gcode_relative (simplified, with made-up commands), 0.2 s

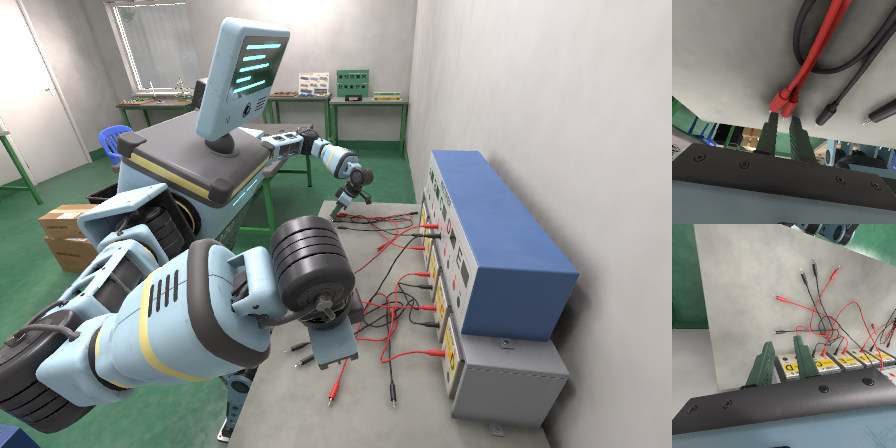R 475 -429 1066, 3 34 -94, -38 88 30, 28. L 344 415 818, -56 6 -83, -12 -99 0, 18. Base. Camera 529 -728 1444, -13 85 -51, 99 14 -3

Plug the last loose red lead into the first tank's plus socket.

T2 G91 G1 X16.3 Y-1.5 Z-2.3
